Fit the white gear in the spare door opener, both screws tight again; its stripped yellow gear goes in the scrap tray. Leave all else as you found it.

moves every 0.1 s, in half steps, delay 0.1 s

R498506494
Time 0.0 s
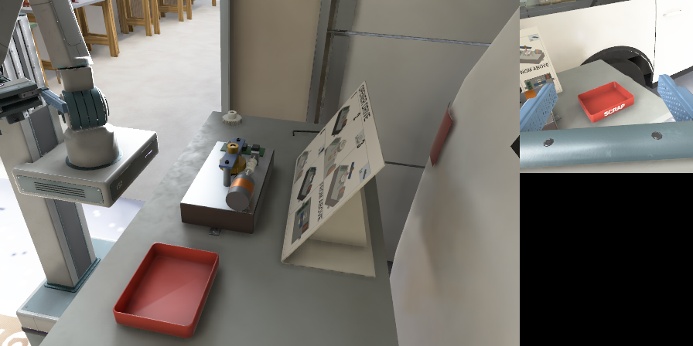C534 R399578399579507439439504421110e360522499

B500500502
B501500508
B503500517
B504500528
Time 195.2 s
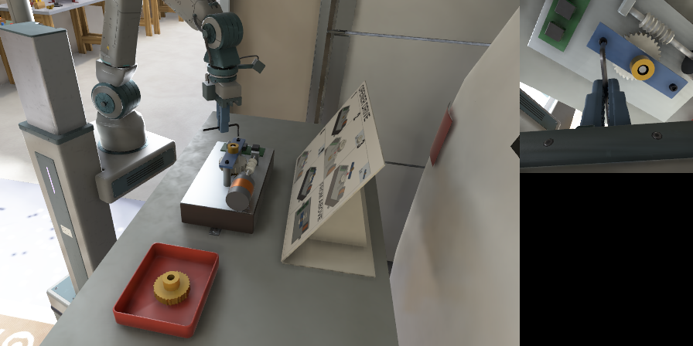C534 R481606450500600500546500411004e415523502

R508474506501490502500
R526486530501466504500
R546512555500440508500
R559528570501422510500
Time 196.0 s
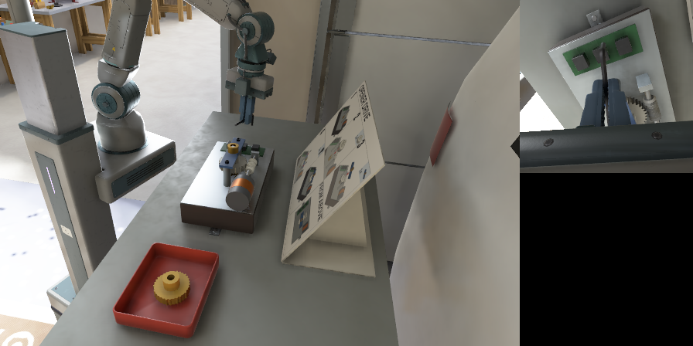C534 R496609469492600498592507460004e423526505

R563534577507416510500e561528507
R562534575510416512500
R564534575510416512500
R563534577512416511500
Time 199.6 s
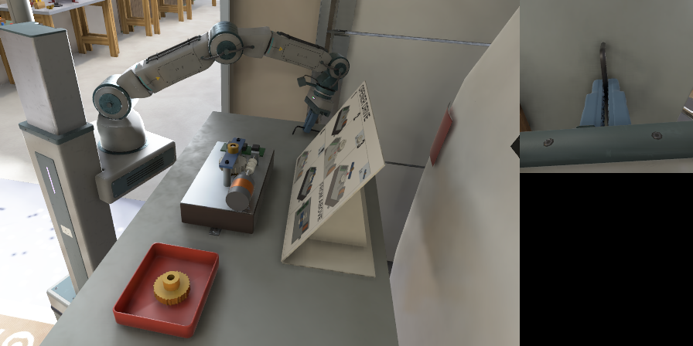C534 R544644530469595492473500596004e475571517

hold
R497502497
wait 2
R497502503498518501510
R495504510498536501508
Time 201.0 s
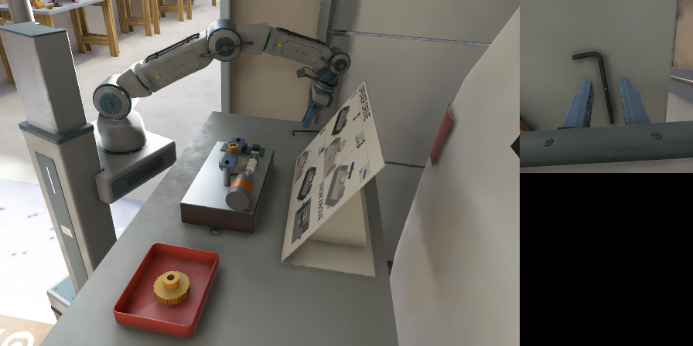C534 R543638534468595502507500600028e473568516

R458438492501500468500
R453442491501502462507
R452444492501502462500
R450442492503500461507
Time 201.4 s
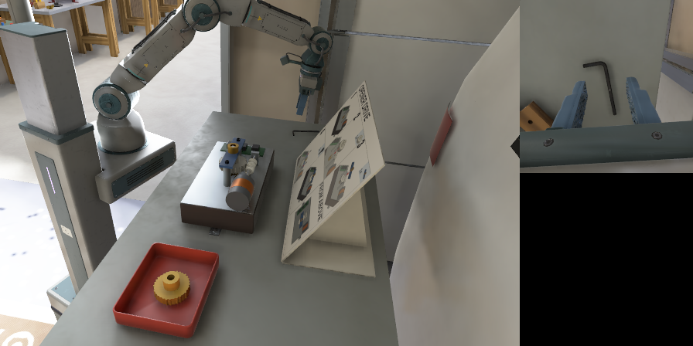C534 R536626533489599503508498600042e456545514

R452442492501500462500
R452440492501500462507
R452440493501500462500
R453442491502500464504
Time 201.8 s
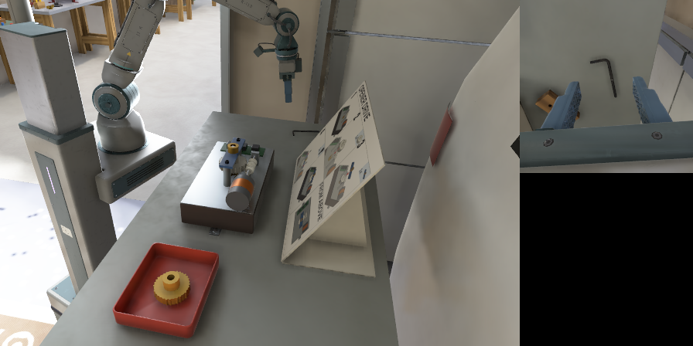C534 R526613531517599504508495600056e431529513

R462450491501500468500
R471462494501500477500
R484482496500500487500
hold
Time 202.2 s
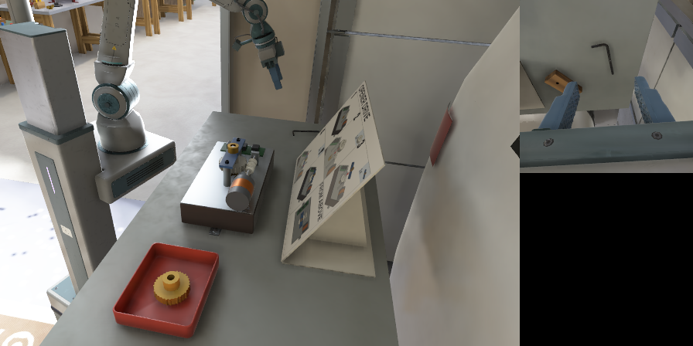C534 R518602530539592505506492600060e410522514

R499502496
hold
hold
R499502496
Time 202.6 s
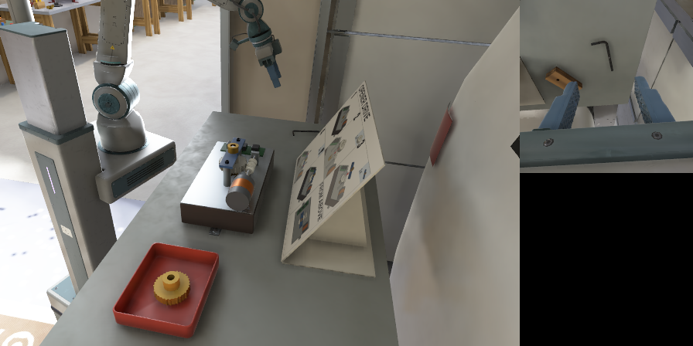C534 R517602530540591504506492600060e408521514

R501502496
R501502496
hold
hold
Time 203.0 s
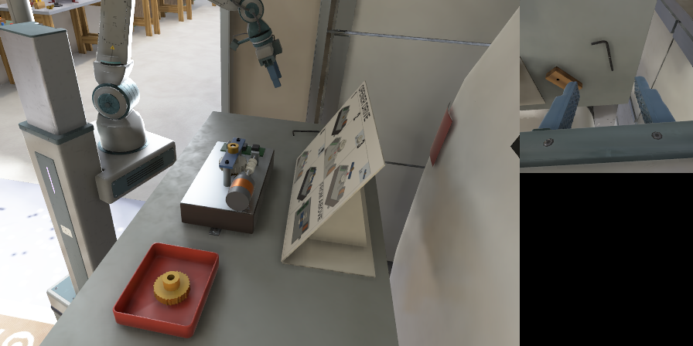C534 R518602530540591504506492600060e408521514

R499502496
hold
hold
hold
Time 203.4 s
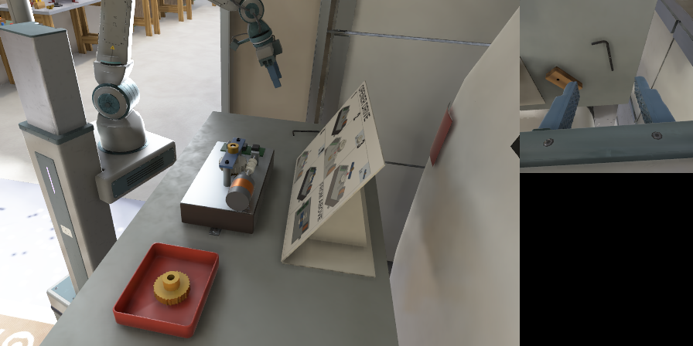C534 R518602530540591504506492600060e408521514

hold
hold
hold
hold
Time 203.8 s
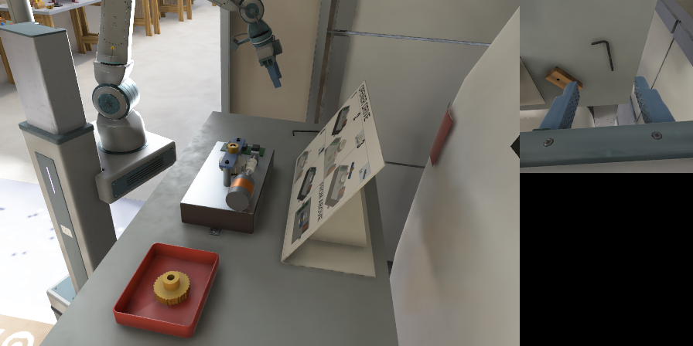C534 R518602530540591504506492600060e408521514

done
